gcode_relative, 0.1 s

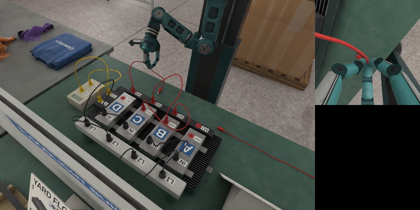R 214 -217 144, 8 8 -99, -100 1 -8, 0, tips 0 -9 154, 7 4 154, -4 2 153. Base. Camera 902 279 769, -57 -36 -74, -56 83 3

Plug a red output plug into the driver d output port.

G91 G1 X1.8 Y-8.0 Z-6.5 A0.3 B1.6 C1.4 S0.0
